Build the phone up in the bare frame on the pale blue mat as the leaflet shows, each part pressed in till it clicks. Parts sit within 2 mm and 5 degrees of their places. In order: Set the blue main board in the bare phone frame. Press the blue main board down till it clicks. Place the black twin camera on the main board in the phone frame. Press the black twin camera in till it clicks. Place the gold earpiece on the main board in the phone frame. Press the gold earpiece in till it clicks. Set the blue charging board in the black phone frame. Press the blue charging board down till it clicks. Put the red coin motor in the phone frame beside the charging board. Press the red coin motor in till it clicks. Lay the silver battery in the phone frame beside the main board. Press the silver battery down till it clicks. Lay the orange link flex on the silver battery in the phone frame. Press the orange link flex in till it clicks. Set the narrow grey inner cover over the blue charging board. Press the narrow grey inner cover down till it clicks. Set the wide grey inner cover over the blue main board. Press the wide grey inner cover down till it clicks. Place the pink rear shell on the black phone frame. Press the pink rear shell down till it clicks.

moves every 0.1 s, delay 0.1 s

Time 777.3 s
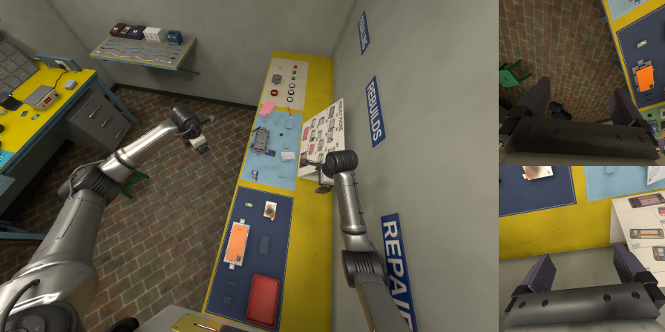C564 R576667313499600501518499598094e584643235 L448652344500600501562500421094e391610285

hold
B502500500
B506500500
B512500501
B519500501
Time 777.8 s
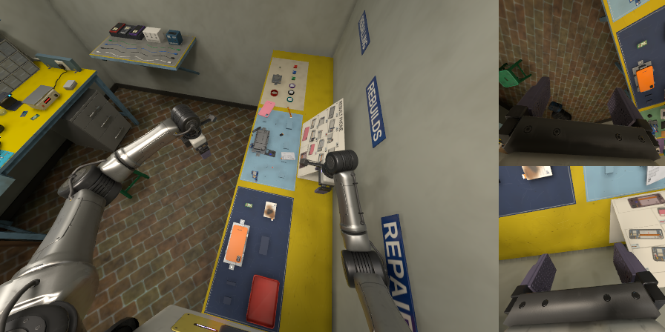C564 R573665312499600501519499598094e582641233 L446650344500600501561500421094e389608284

B525500501
B531500502
B537500502
B543500502
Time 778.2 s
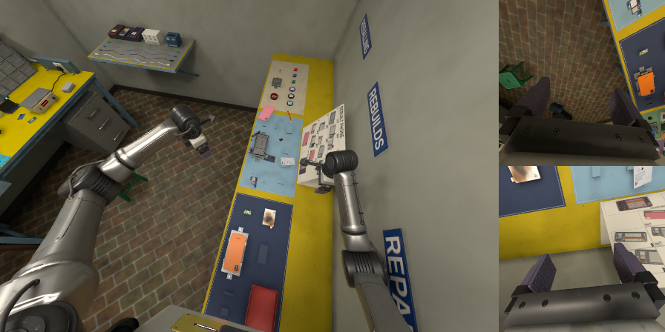C564 R575668321499600501518499598094e584645241 L447654351500600501562500422094e390612290

B548499503
B552499503
B557500503
B561500503
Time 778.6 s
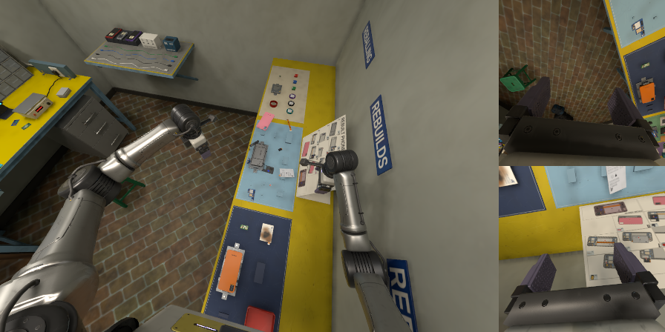C564 R575669315499600501519499598094e582645234 L447654347501600501561500421094e389612286

B565499504
B568498504
B570498504
B572499504
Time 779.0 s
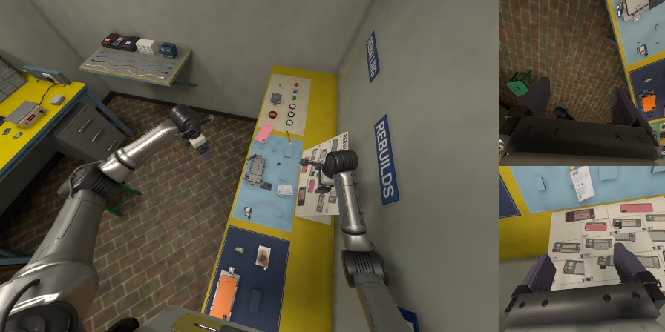C564 R574662320499600501519499598094e582639237 L446648351500600501561500421094e388606288

B574498504
B575497504
B576498504
B576498504
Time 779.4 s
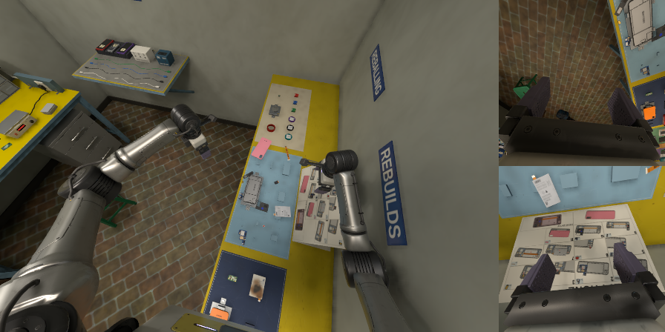C564 R578668317499600501519499598094e585645235 L451654349501600501561500421094e392612287

B575497504
B574496504
B572497504
B571497504
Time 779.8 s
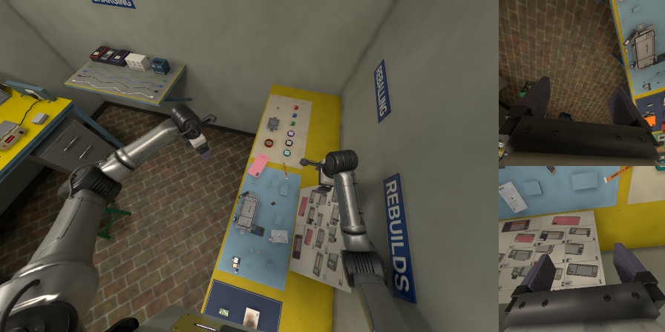C564 R577668314499600501519499598094e584645232 L449654346501600501561500421094e391612283

B568496504
B565496504
B561497503
B557497503
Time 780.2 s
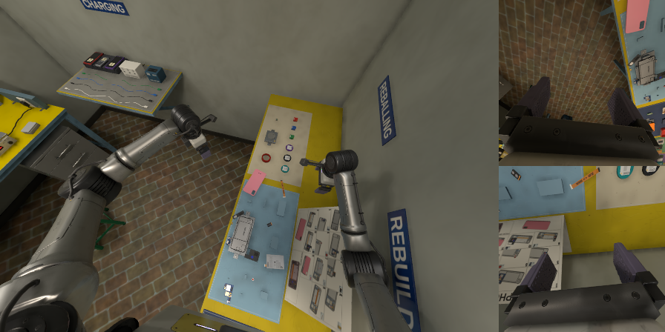C563 R578664322499600501519499598094e585641240 L450650353501600501561500421094e392608291

B553497503
B548497503
B543497502
B538497502
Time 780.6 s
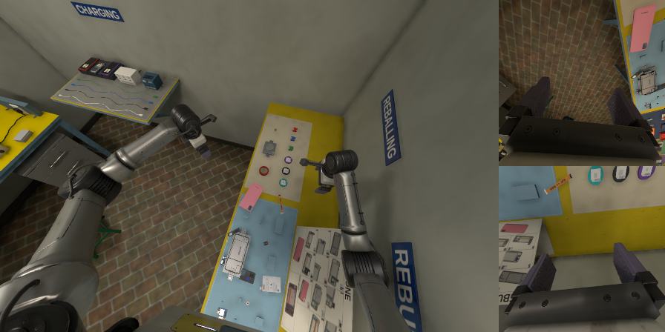C564 R579668317499600501519499598094e586645236 L451653349500600501561500421094e393612288

B532498502
B526498502
B520498501
B514499500
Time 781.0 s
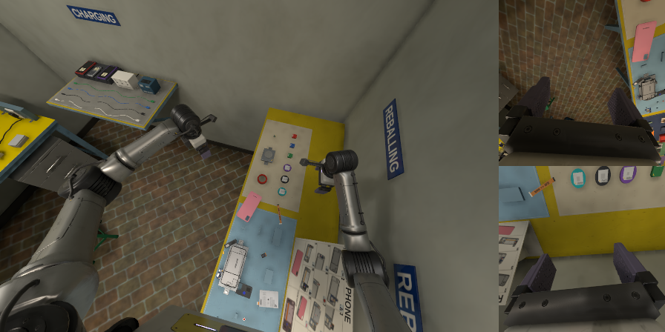C563 R577663319499600501518499598094e586640239 L449649350500600501562500421094e392607289

B507500500
hold
hold
hold
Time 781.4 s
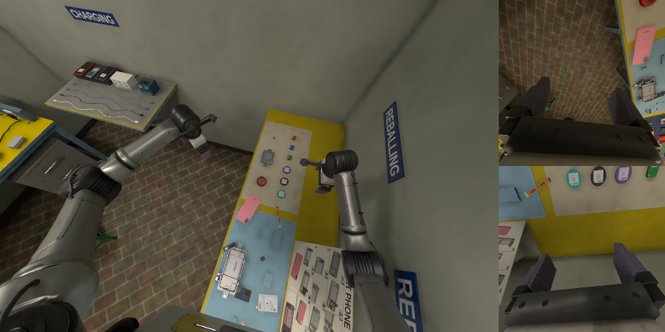C562 R578668318499600501520499598094e586644240 L451653351500600501561500420094e393611293

hold
hold
L502501499500500499500
L505502497499499497500
L511504495498498494500
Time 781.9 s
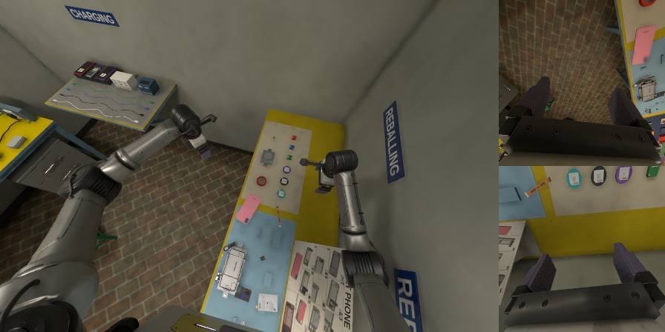C562 R578668319499600501520499598094e586644240 L451653351501600501561500420094e393611293

L518506492498496490500e500504497
L524506488497494487500e499505496
L528506485495492484500e498507494
L534506482493491480500e499510493
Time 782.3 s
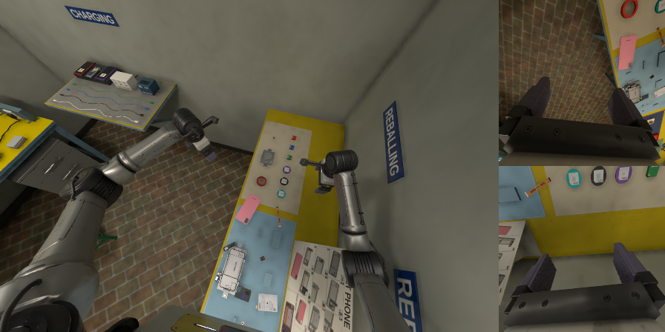C562 R578668319499600501520499598094e586644240 L458655348514599498564489424094e393613291

L538503479490489477500e499511492
L541499476487486475500e499512490
L544494475484483474500e499513489
L545489475481481472500e499514487
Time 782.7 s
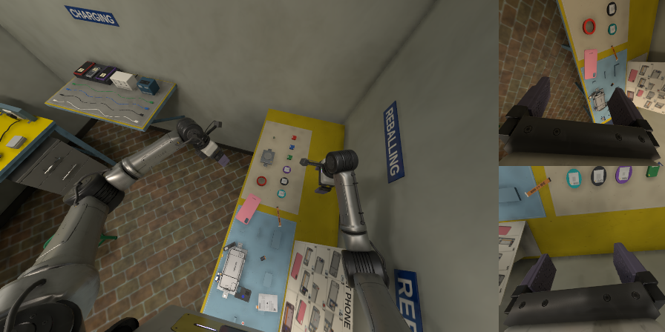C562 R578667319499600501520499598094e586644240 L473656339545589489567458439094e393618288

L543484475477478470500e498515485
L540478477472476470500e497516483
L535474482467474470500e498516483
L529470488462473470500e498517481
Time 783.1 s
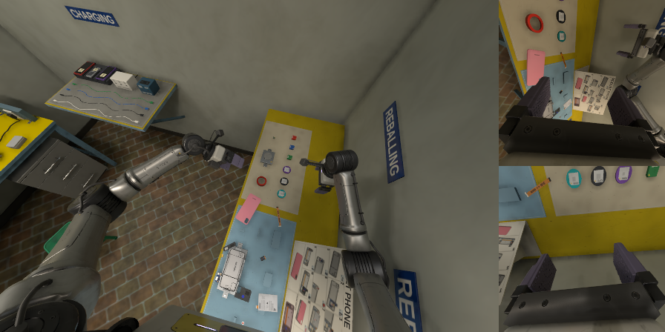C562 R578668319499600501520499598094e586644240 L491650329580558485555419480094e392624282

L522470494458473470500e498517480
L514472500453472470500e498517478
L506478507449472471500e497516477
L497486512446473473500e497515476
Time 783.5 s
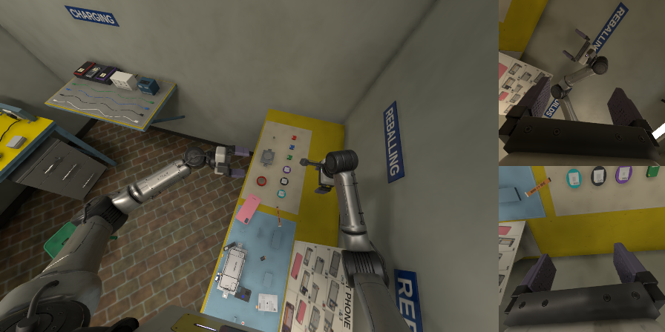C562 R578668319499600501520499598094e586644240 L501638326599513501511413548094e391630274

L490496515444474474500e497515475
L484508515442474475500
L481522513441475476500
L479533507440476478500
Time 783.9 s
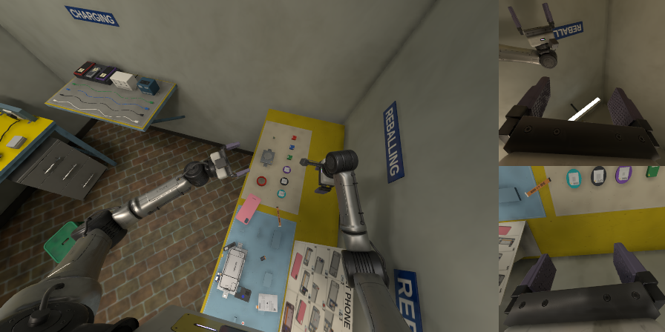C562 R578668319499600501520499598094e586644240 L498636331591492540460480589094e390636264

L478542499440477480500
L478549489441477482500
L480554478442478484500
L484555468443479486500e499509473
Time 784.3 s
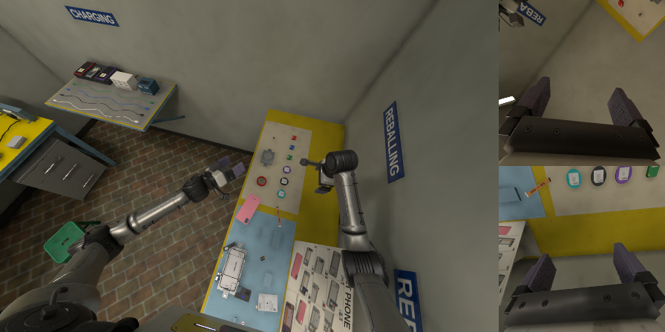C562 R578668319499600501520499598094e586644240 L488652331573516567440563550094e388640253

L485552460445481489500e499508474
L488548451448483491500e498505476
L490542445451485494500
L492535443454486496500
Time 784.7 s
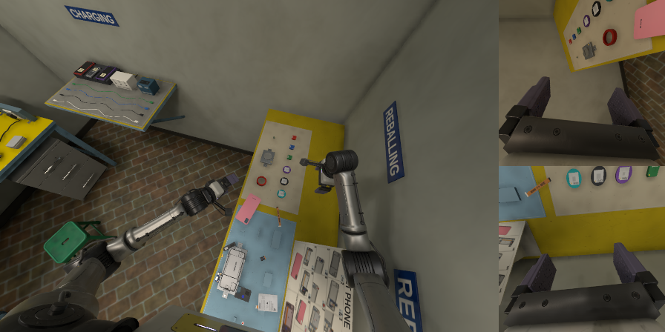C562 R578668319499600501520499598094e586644240 L482674315561557556451582471094e387643242

L493527442457488498500
L494520443461490500500
L495513447466493501500
L496508452470494501500
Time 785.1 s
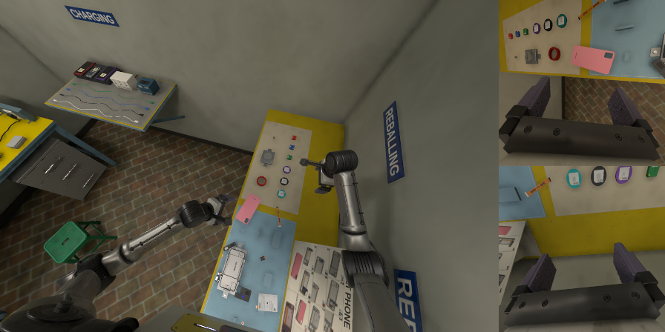C562 R578668319499600501520499598094e586644240 L479686293556578526462553424094e386644234

L496504458474496501500e499501487
L496502465479497502500
L497501472484498502500
L498499480488499501500
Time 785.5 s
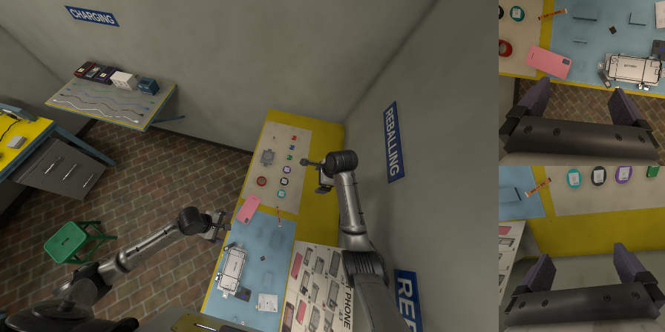C562 R578668319499600501520499598094e586644240 L477689272553584494469512406094e385644229

L499499487492499501500
hold
L500500498
hold
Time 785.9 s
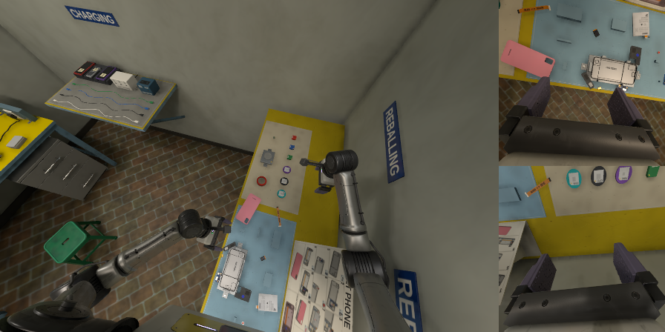C562 R578668319499600501520499598094e586644240 L476688266552584484471500404094e385644227

hold
L500501499500501500460
L500503492500504500460
L499505483500509500460
L498509472500513500500
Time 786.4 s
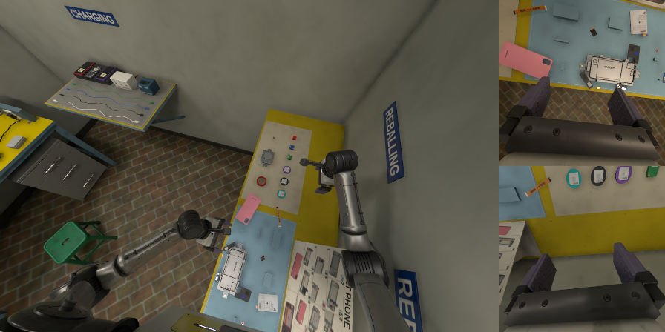C562 R578668319499600501520499598094e586644240 L476689264551584482467500406094e385644227

L498511464500517500500
L498513456500519499460
L497514451500521499460
L496515449499521500461
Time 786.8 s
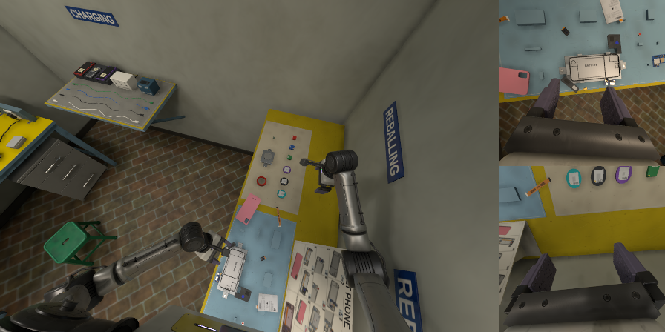C562 R578668319499600501520499598094e586644240 L475694248546584470445501417062e382643225

L496515449499521500500
L497514449500521500500
L496514449500521500500
L496515450500521500500
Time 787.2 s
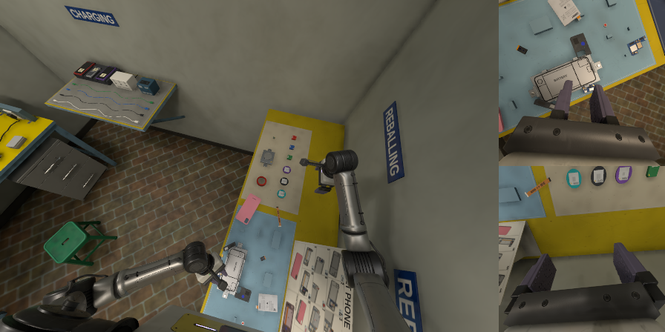C562 R578668319499600501520499598094e586644240 L474700226535584457422501438028e382642221

L496515451499521500500
L496515451499523500500
L496515452500524500500
L495516454500525500500
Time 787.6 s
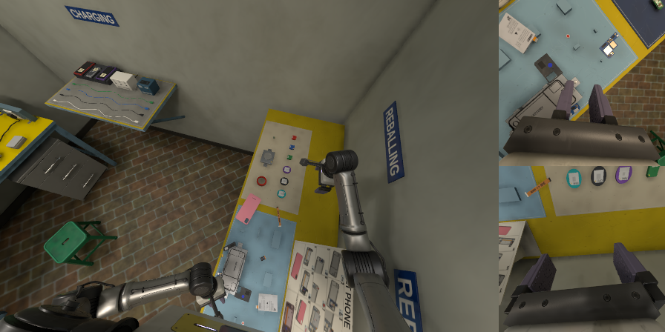C562 R578668319499600501520499598094e586644240 L472707205519583448406500466028e385644217

L494516456499526500500
L495515463499527500500
L495513472500526500500
L496511483500521500500e517510507
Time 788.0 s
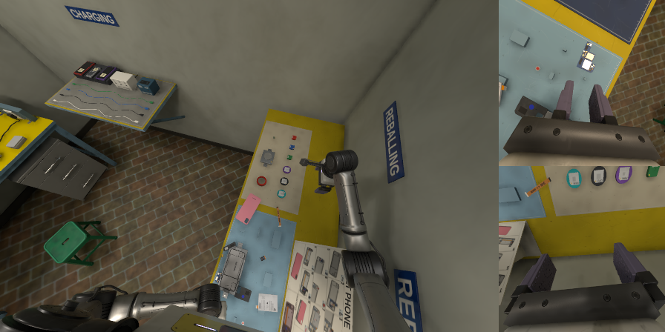C562 R578668319499600501520499598094e586644240 L469713188498583444400500504028e392648214

L496508490500516501500
L498504497500509501500
hold
hold
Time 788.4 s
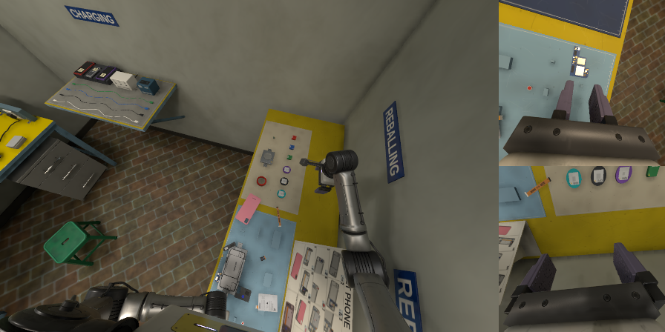C562 R578668319499600501520499598094e586644240 L468716184487583446403500523028e397651216

L499504491500500500500
L498509482
L496514475
L495517475
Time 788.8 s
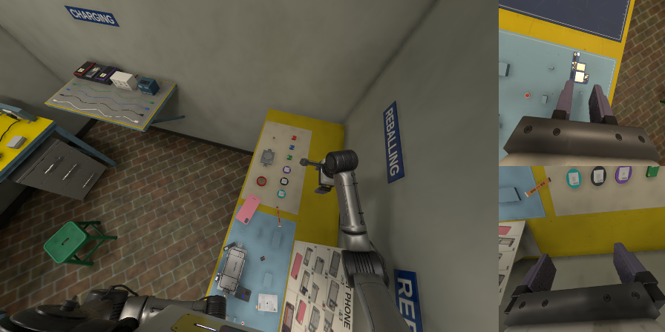C562 R578668318499600501520499598094e586644240 L467719179487583446403500523028e398651215

L496518479500501499500
L497518483
L498517488
L499516492
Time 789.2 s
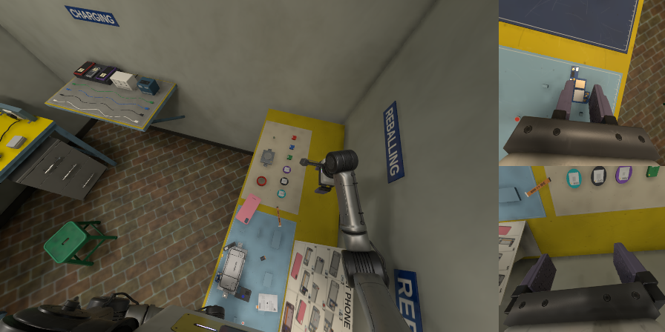C562 R578668319499600501520499598094e586644240 L466726171487583446403500524028e400652210

L499512495
L500509498
L500505499
hold
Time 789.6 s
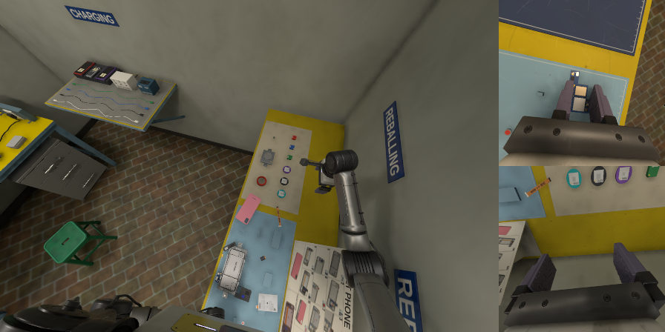C562 R578668319499600501520499598094e586644240 L465731169487583446403500524028e402653208

hold
L500501500500500500497
hold
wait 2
L500501500500500501497
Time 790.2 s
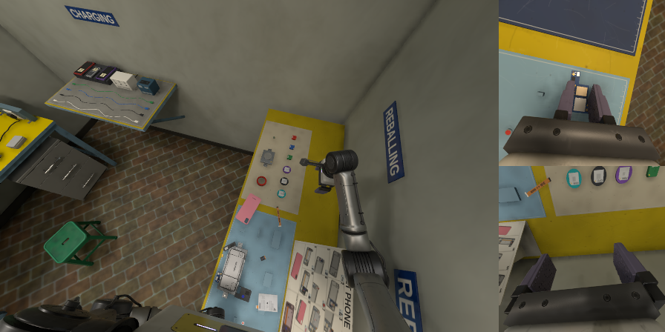C562 R578668319499600501520499598094e586644240 L466731169487583446403501524025e402653208

hold
L500501501500500500497
hold
L500501500500500500497
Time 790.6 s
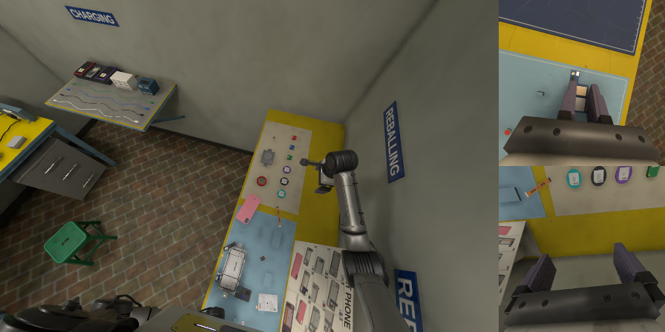C562 R578668319499600501520499598094e586644240 L466731169487583446403501524018e402653208

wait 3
L500496502
L500488505
L500480512500495500500
L500476522500487500500e479491508
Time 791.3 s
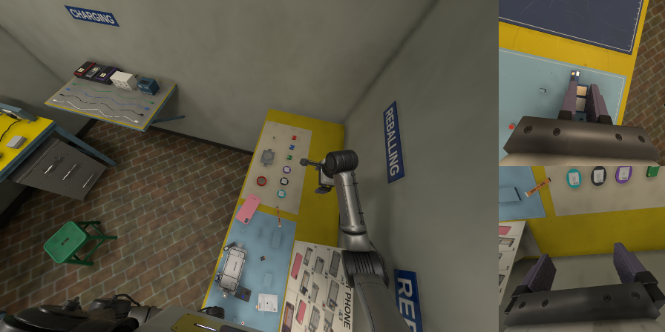C562 R578668319499600501520499598094e586644240 L466728171487583446403501524018e401652209

L500477532500478500500e474488509
L501480540500472500500e472485507
L502483543500468500500e473484504
L503487544500466500500
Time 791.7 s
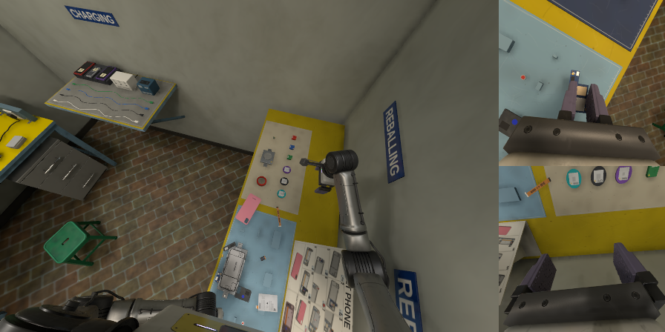C562 R578668319499600501520499598094e586644240 L466719185506583444400500490018e391647212

L503490545500465500500
L503493545500465500500
L503496544500465500500
L504498543500464499500
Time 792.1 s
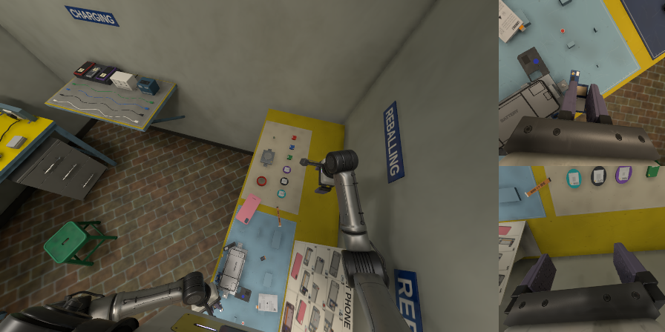C562 R578668319499600501520499598094e586644240 L467715204532583454418500443018e381641212

L504501539500465499500
L504504534500467500500
L505506524500472500500
L504508514501478500500e506500481
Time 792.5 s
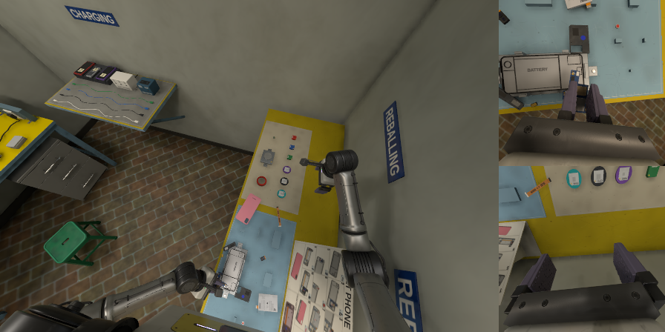C562 R578668319499600501520499598094e586644240 L469715219550583474455500411018e379638206

L502507506501486500500
hold
hold
hold
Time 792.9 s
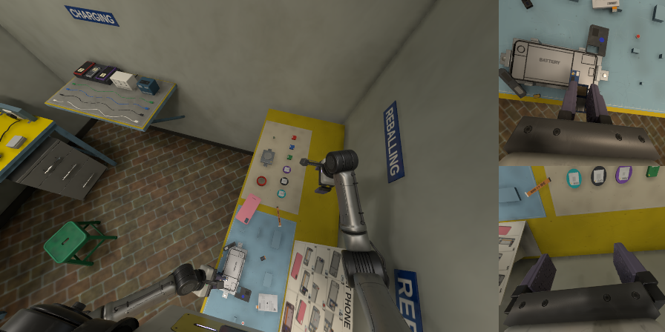C562 R578668319499600501520499598094e586644240 L470717222554583484470501404018e381638200

L509503497500500501500
L516506495
L520508493500499501500
L517509494501499502500
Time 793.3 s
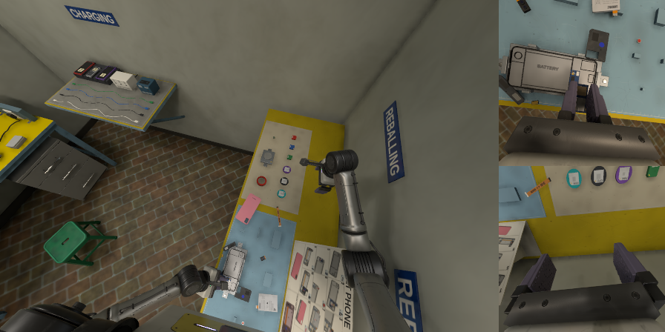C562 R578667318499600501520499598094e586644240 L474719221553583484471500404018e384640199

L513510495
L510511496
L505509499
L502507499
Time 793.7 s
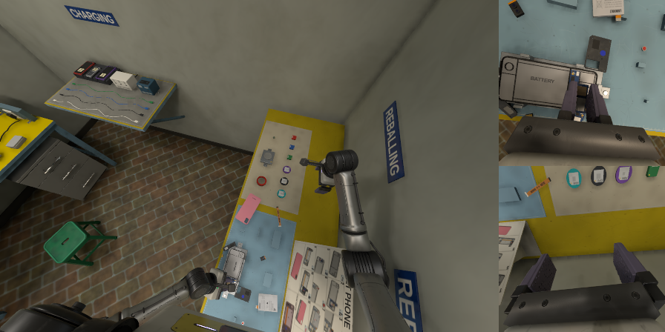C562 R578667319499600501520499598094e586644240 L479723219552584485471501404018e391643195

L500504499
hold
L500500500
hold
L500500500500500500507
hold
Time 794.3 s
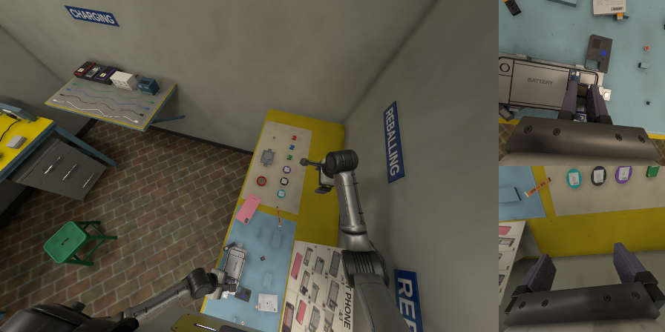C562 R578668319499600501520499598094e586644240 L480725218552584485471501404018e392644195

hold
hold
L500499500
L500495500
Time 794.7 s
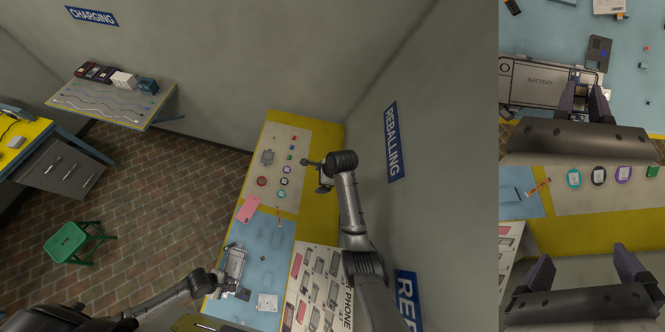C562 R578668319499600501520499598094e586644240 L480724218552584485471501404025e392644195

L500492500
L500494500
L500497500
hold
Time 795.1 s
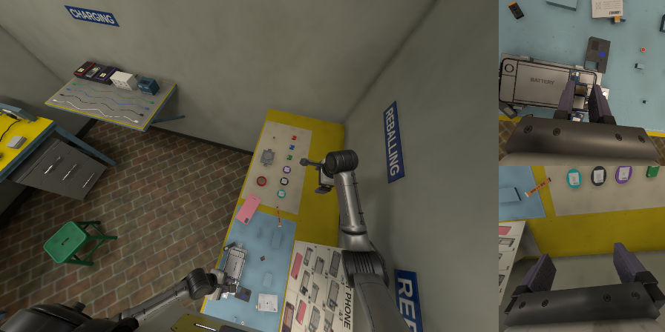C562 R578668319499600501520499598094e586644240 L480722218552584485471501404025e391643195

hold
L500502500500500500475
L501504500499500501500
L501504500
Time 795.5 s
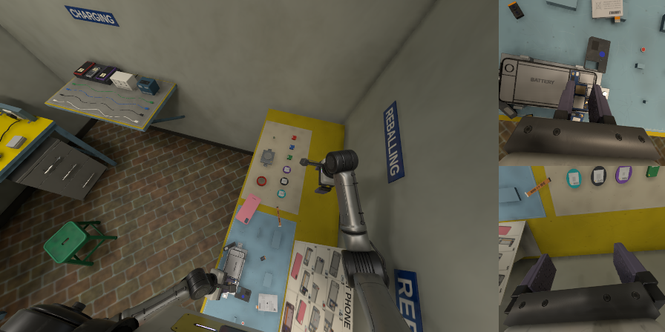C562 R578668319499600501520499598094e586644240 L479722218552584485471500404025e391643195

L501503501
L500503500
L500503500
L500504500
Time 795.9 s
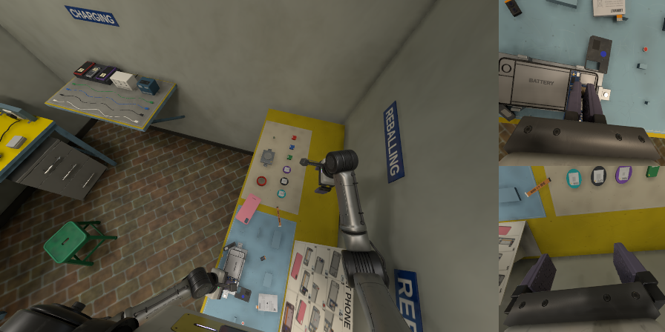C562 R578668319499600501520499598094e586644240 L480724219551584484471500404003e392644195

L500504500
L501505500
L502508500
L502510499
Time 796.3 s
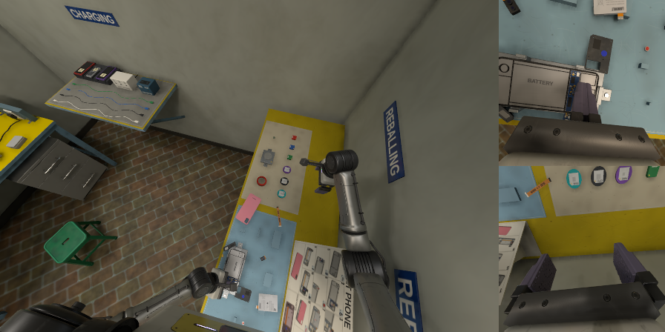C562 R578668319499600501520499598094e586644240 L480725219551584484471500404000e393644195

L503512499
L503513499
L503512499
L502507499
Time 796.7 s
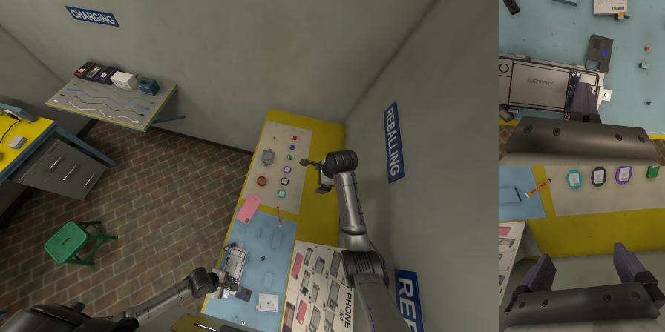C562 R578668319499600501520499598094e586644240 L480725219551584484471500404000e393645195

L501502500
L500501500
hold
L500501500
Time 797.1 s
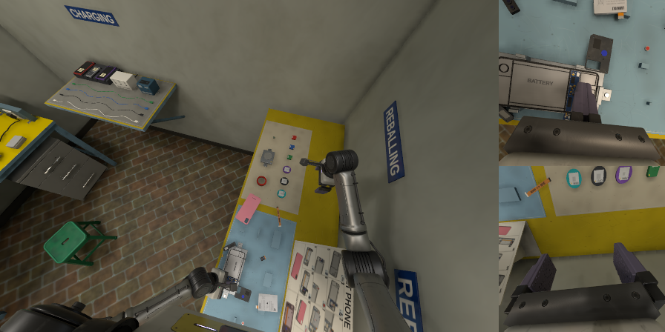C562 R578667319499600501520499598094e586644240 L480725219551585484471500404000e393644195

hold
L501500500500500500534e499499504
L503493502500501500500
L506484506500503499500
L512479514500509499500
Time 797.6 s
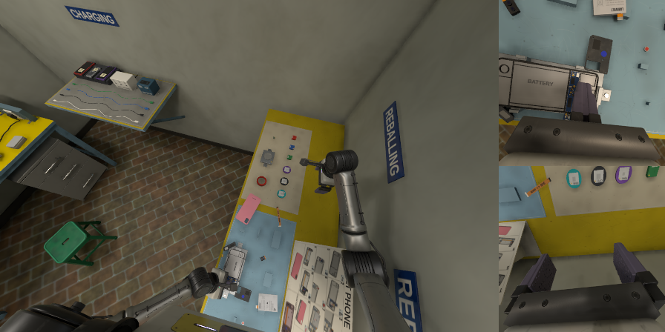C562 R578668319499600501520499598094e586644240 L480724219551584484471500404000e392644196

L519479522500515499500
L528482530499519499500
L533486533499522499500
L535490535499523499500
